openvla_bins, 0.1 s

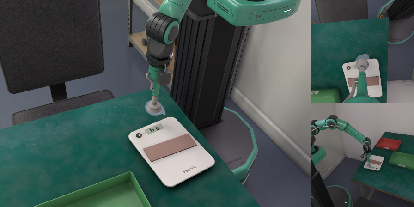R -4 19 1021, -8 75 65, 89 -25 39, 0. Camera 753, 7 -75 -66

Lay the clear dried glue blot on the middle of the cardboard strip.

135 141 117 128 128 128 0
